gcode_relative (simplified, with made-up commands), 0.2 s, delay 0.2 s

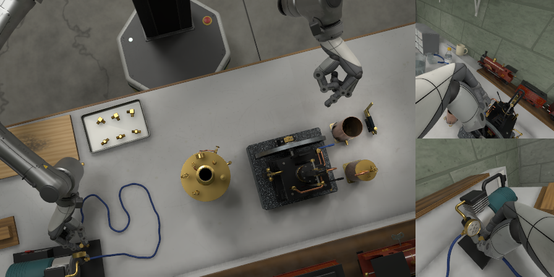R 778 -414 90, 71 27 -64, 36 -93 0, 0, tips 17 39 134, 18 61 135, 7 48 68, -11 47 60. L 592 307 375, 66 -45 -60, -57 -82 0, 0, tips 23 -48 86, 19 -52 134, 7 -47 80, -11 -43 72. Camera 715 -20 1322, -11 3 -99, 25 97 0

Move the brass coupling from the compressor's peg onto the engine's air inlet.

T1 G91 G1 X-5.3 Y26.7 Z33.9
T1 M100 (thumb) 0.0 0.0 1.0
T2 G91 G1 X-0.3 Y-0.2 Z0.2
